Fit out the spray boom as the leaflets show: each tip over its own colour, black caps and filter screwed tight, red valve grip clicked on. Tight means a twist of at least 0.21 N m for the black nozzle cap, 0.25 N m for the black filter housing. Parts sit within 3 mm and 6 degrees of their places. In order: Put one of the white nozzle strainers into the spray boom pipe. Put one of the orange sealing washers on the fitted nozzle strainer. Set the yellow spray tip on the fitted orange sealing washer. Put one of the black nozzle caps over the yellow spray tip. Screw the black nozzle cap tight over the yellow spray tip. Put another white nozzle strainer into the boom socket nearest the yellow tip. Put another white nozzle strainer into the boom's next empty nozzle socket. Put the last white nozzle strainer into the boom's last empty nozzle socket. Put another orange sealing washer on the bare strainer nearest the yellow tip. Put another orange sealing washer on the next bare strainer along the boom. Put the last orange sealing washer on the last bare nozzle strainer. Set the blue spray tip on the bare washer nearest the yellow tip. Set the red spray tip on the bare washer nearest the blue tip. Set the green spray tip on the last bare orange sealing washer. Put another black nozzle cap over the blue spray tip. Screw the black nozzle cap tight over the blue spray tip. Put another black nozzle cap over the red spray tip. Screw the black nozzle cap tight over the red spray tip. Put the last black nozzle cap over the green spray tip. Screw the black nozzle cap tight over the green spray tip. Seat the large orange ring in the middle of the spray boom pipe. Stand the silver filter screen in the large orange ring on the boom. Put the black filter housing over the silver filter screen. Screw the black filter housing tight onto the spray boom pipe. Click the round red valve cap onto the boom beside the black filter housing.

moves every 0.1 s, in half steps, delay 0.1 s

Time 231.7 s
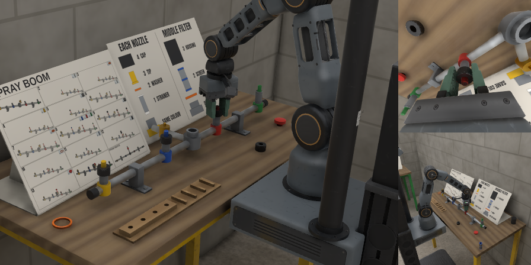C524 R528681683500600500409500459029e572581632

R500500500500618500500
R499500498502618499500
R499500498502618499500
R499500498502620499500
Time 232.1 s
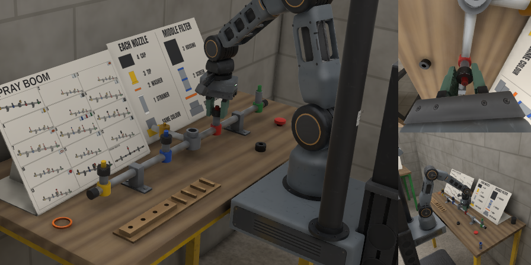C524 R528681683500600500410500543029e572581632

R500500500502618499500
R498498501502618499500
R498498501502618499500
R498498501502618499500
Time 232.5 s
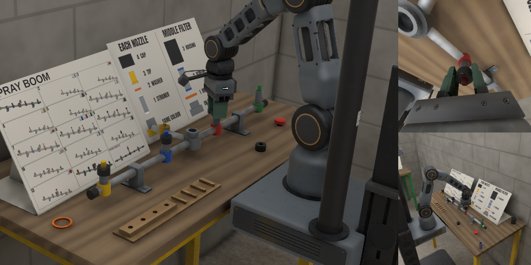C524 R528681683500600500477500597029e572581632

R498498501500618497500
R498498501502620499500
R498498501502618499500
R498498501502618499500
